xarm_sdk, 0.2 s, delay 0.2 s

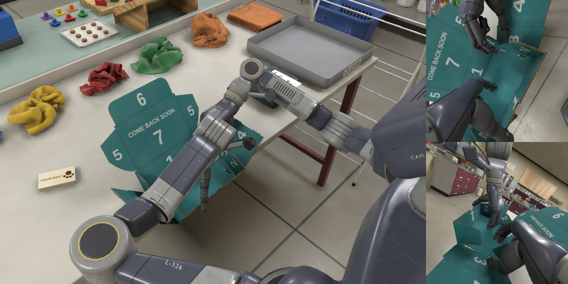R 535 -103 847, -15 38 -91, 6 92 38, 41, tips 15 19 124, 23 75 125, 7 75 125, -10 40 66, -22 39 60. L 462 45 835, -21 33 -92, -89 33 32, 96, tips 16 13 122, 22 -105 125, 6 -106 126, -10 -40 66, -22 -39 60. Base. Camera 37 407 1555, 51 -51 -69, -71 -71 0
right.set_servo_cartesian([534.6, -102.5, 847.5, 157.5, -9.7, 179.9])
right.set_gripper_position(366)
right.move_thumb(15.0, 18.7, 124.5)
right.move_index(23.5, 75.2, 125.3)
right.move_middle(6.5, 74.7, 125.1)
right.move_ring(-9.9, 40.4, 66.1)
right.move_little(-21.5, 39.3, 59.9)
left.set_servo_cartesian([461.9, 44.8, 835.3, 160.8, 13.0, -114.7])
left.set_gripper_position(850)
left.move_thumb(15.9, 13.0, 122.4)
left.move_index(22.1, -104.7, 124.6)
left.move_middle(6.2, -106.3, 125.7)
left.move_ring(-10.0, -40.2, 65.9)
left.move_little(-21.7, -38.9, 59.7)
base.move(0.0, 0.0, 0.0)

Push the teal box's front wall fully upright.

right.set_servo_cartesian([511.8, -97.6, 836.6, 157.7, -10.0, 180.0])
right.set_gripper_position(365)
right.move_thumb(14.9, 18.9, 124.0)
right.move_index(24.3, 75.4, 125.4)
right.move_middle(6.5, 74.9, 125.2)
right.move_ring(-9.9, 40.3, 66.7)
right.move_little(-21.3, 39.3, 60.0)
left.set_servo_cartesian([471.2, 59.9, 830.9, 159.6, 13.1, -132.4])
left.set_gripper_position(847)
left.move_thumb(14.6, 11.8, 123.3)
left.move_index(25.1, -107.0, 123.5)
left.move_middle(6.1, -106.5, 125.7)
left.move_ring(-10.1, -40.3, 65.1)
left.move_little(-21.5, -39.0, 59.9)
base.move(0.1, 0.1, 0.0)
